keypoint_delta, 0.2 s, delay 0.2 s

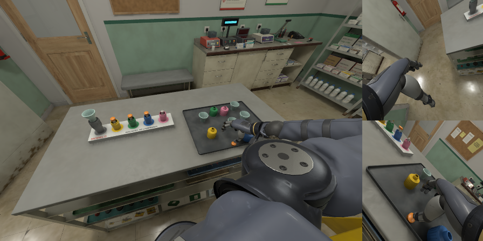R 258 529 427, -16 97 20, -60 -25 76, 65, tips 15 7 124, 24 86 125, 7 87 125, -10 40 66, -21 39 60. L -578 285 -183, 0 100 0, 65 0 -76, 96, tips 15 12 123, 21 -106 124, 4 -106 125, -13 -107 122, -28 -104 102. Base. Head -41 45. Camera 580, 0 70 71, 100 0 0

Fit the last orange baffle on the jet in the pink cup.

R497512506497500504502502497t499500500i500500500m500500500r500500500l499501499 L500500500 B500500500
